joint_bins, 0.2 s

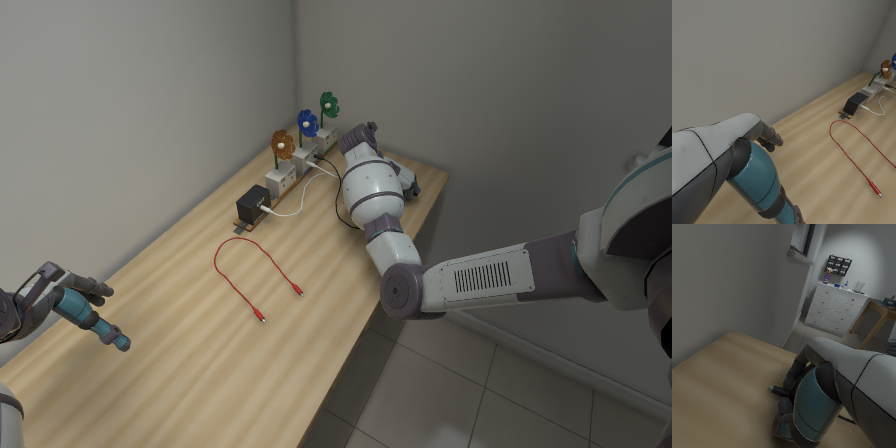R joints 57 -1 48 80 -70 -111 122, 544 -640 -2, 1 -32 -95, -100 -4 0, 6, tips 25 38 132, 27 76 135, 8 54 93. L joints 89 42 -70 83 89 -62 22, 804 132 180, -33 -33 -88, -90 38 20, 119, tips 22 14 152, 30 -130 154, 6 -130 154. Torso joints 494. Base. Camera 309 264 795, 31 -62 -72, -88 -48 4

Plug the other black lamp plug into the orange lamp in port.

128 128 128 128 128 128 128 8 128 128 128 128 127 128 128 128 128 128 128 128 128 128 128 128 255 128 128 128 128 128 128 128 128 128 128 128 128 128
